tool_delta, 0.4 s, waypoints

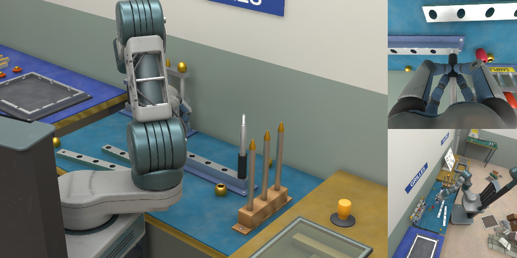R -61 791 1567, 32 87 37, -14 -34 93, 20, tips 0 -15 156, 17 0 156, 0 23 159, -22 0 158. Base. Camera 1709, 0 45 89, 100 1 0

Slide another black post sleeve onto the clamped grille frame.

R506494521499499500485t500510496i490503496m498478488r516503492 B500500500
